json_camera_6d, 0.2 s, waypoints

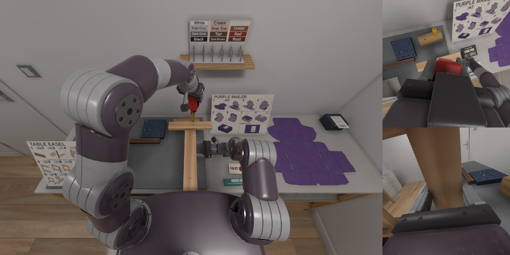R -3 132 882, -100 1 0, 0 -80 60, 70. L 17 -135 662, 20 16 97, 92 32 -24, 46. Base. Head -1 53. Camera 922, 0 -60 -80
{"right": {"position": [-0.003, 0.132, 0.882], "rotation": [-0.003, -0.599, -0.801, -0.005, -0.801, 0.599], "gripper": 0.070}, "left": {"position": [0.017, -0.135, 0.662], "rotation": [0.345, -0.935, 0.080, 0.917, 0.318, -0.240], "gripper": 0.046}, "base": [0.000, 0.000, 0.000], "head": [-0.022, 0.925]}

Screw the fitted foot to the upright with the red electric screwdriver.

{"right": {"position": [-0.003, 0.132, 0.882], "rotation": [-0.002, -0.599, -0.800, -0.005, -0.800, 0.599], "gripper": 0.060}, "left": {"position": [0.018, -0.137, 0.663], "rotation": [0.345, -0.935, 0.080, 0.917, 0.317, -0.241], "gripper": 0.036}, "base": [0.000, 0.000, 0.000], "head": [-0.022, 0.925]}
